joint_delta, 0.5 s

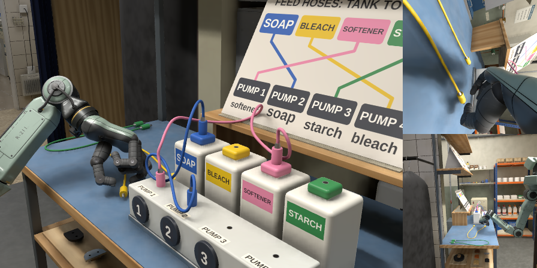R joints -60 12 120 -52 -101 -6, 458 294 30, 34 -55 -76, 88 47 5, 14, tips 22 33 129, 23 80 130, 8 53 89, -14 48 79. Torso joints 546. Base. Camera 904 -453 443, -31 89 -32, 94 33 0

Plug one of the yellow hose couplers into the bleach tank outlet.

R493484466500523546501t500500500i500501500m500500500r500500500 B500500500
